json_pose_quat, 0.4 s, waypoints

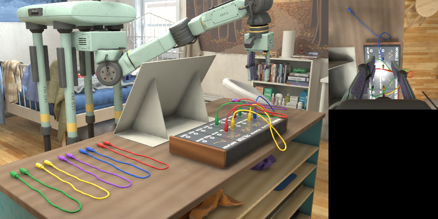R 847 153 206, 0 16 -99, 100 -3 0, 42. Base. Camera 1338 -927 368, -64 73 -24, 76 65 0
{"arm": {"position": [0.847, 0.153, 0.206], "rotation": [0.056, -0.714, -0.695, -0.058], "gripper": 0.042}, "base": [0.000, 0.000, 0.000]}

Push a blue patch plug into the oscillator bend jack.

{"arm": {"position": [0.832, 0.176, 0.235], "rotation": [-0.035, -0.836, -0.547, -0.037], "gripper": 0.018}}
